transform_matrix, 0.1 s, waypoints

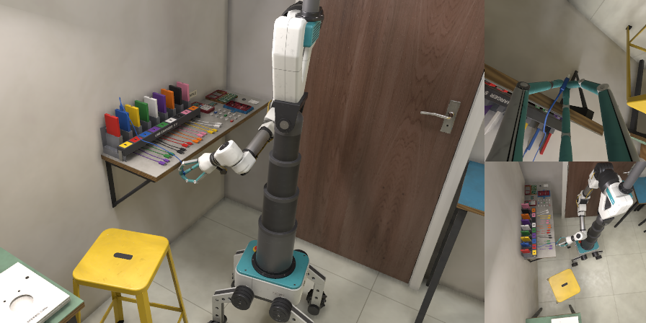R 429 9 761, 77 -13 -62, 14 99 -4, 4, tips 0 -11 199, 5 5 197, -5 5 197. Base. Camera -278 1327 1737, 27 -81 -52, -94 -34 4
matrix: -0.618 0.143 0.773 0.429 0.061 0.989 -0.134 0.009 -0.784 -0.036 -0.620 0.761; gripper: 0.004; thumb: 0.000 -0.011 0.199; index: 0.005 0.005 0.197; middle: -0.005 0.005 0.197
base: 0.000 0.000 0.000

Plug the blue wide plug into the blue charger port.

matrix: -0.618 0.143 0.773 0.428 0.061 0.989 -0.134 0.010 -0.784 -0.036 -0.620 0.764; gripper: 0.014; thumb: 0.000 0.012 0.189; index: -0.012 -0.013 0.187; middle: 0.013 -0.013 0.187
